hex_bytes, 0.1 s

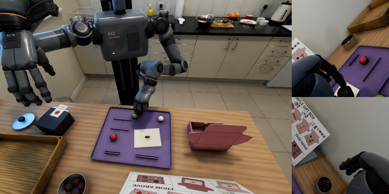R -278 242 280, 0 100 0, 27 0 -96, 96, tips 17 -13 122, 29 106 123, 6 107 125, -18 107 121. L -30 523 401, -5 97 -24, 42 24 88, 14, tips 16 -25 124, 25 -67 125, 6 -44 69, -13 -41 60. Camera 1481, 0 73 69, 100 1 0

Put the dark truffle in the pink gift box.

8008008008008008000008008008008008008008008008008008008006BB7E98088047A66CDFFF800800800800800800800800800800800800
